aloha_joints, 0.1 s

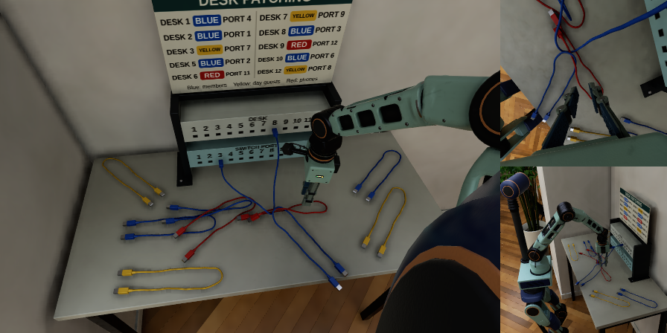R joints 19 34 35 110 -27 43 -55, 487 81 111, 2 2 -100, 100 -6 1, 27. Torso joints 402. Base. Camera -2 252 820, 64 -1 -77, 1 -100 2
[0.330, 0.594, 0.618, 1.924, -0.464, 0.749, -0.959, 0.20, 0.402, 0.000, 0.000, 0.000]

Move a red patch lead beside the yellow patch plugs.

[0.306, 0.623, 0.594, 1.945, -0.517, 0.718, -0.973, 0.20, 0.402, 0.000, 0.000, 0.000]
